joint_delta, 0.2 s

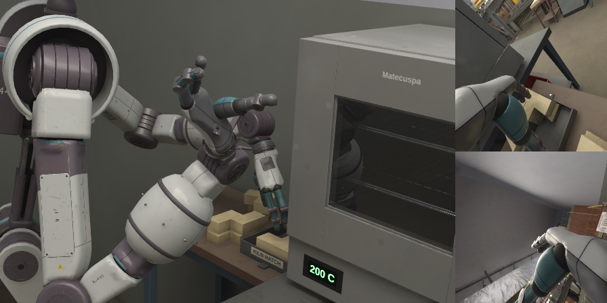R joints 3 16 30 140 -109 -70 129, 253 -580 1410, 22 -80 56, -90 6 43, 119, tips 21 -14 152, 30 130 154, 6 130 155. L joints 55 25 -59 104 61 -72 -41, 587 -88 926, 24 4 -97, 14 99 8, 113, tips 21 8 153, 30 -125 155, 6 -124 155. Torso joints 554. Base. Camera -157 -1570 1642, 36 88 -31, 93 -37 3

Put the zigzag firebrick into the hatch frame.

R501500500500500500499500t500500500i500500500m500500500 L465517520550388500678501t500500501i500500500m500500500 B500500500
